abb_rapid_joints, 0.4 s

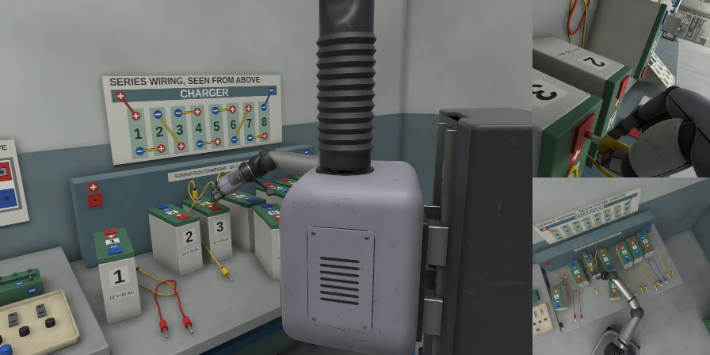R joints 142 100 44 77 -51 -51 -125, 491 -526 197, 75 -30 -59, 36 93 -2, 4, tips 12 27 104, 14 49 105, 5 38 52, -8 36 47. Torso joints 705. Base. Camera -2 448 503, 31 -92 -22, -95 -31 -4
MoveAbsJ [141.8,100.4,44.1,77.1,-51.3,-51.1,-125.1], vmax, fine, tool0;
g_MoveTo 4.0;
Set_thumb [12.0,26.7,104.1];
Set_index [13.8,48.8,105.3];
Set_middle [5.3,37.9,52.2];
Set_ring [-8.2,36.4,47.1];
Set_torso [704.6];
Set_base [0.0,0.0,0.0];

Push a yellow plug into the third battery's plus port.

MoveAbsJ [141.9,100.5,42.3,76.7,-49.9,-50.0,-126.9], vmax, fine, tool0;
g_MoveTo 0.0;
Set_thumb [16.1,52.4,93.1];
Set_index [18.7,21.9,91.4];
Set_middle [5.3,38.0,52.2];
Set_ring [-8.2,36.0,47.0];
